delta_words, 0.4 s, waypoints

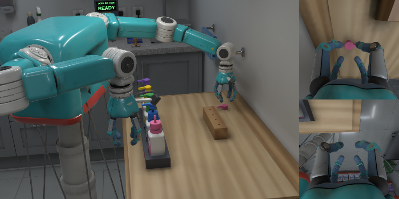R -88 489 918, 1 100 0, -66 1 -75, 41, tips 0 -27 123, 28 0 123, 0 27 123, -28 0 123. L 307 662 1587, 0 100 -1, -64 0 -77, 46, tips 0 30 123, 30 0 123, 0 -29 123, -30 0 123. Base. Camera 730, -2 38 92, 100 5 0

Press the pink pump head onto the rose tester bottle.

R right 0 open 1i500500500m500500500r500500499 L right 1 down 26 near 1 cw 1 close 1t500498500i499500500m500502500r502500500 B500500500
